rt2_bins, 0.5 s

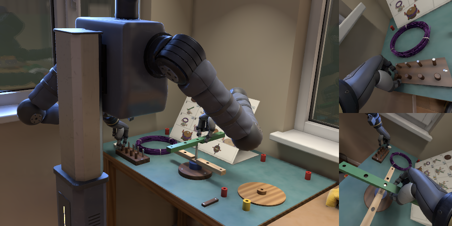R 441 30 143, -26 -1 -97, 1 100 -1, 11, tips 16 29 124, 16 64 125, 6 45 63, -10 43 56, -22 42 51. L 265 355 44, 0 0 -100, -88 -48 0, 10, tips 15 -29 124, 15 -64 126, 6 -44 75, -10 -40 67, -21 -39 60. Base. Camera -588 -953 658, 63 73 -28, 76 -64 4

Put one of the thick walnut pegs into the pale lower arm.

0 128 128 115 128 128 128 255 128 128 128 128 128 128 128 128 128 128 128 128 128 128 128 128 128 128 128 128 128 229 128 128 128 128 128 128 128 128 128 128 128 128 128 128 128 128 128 128
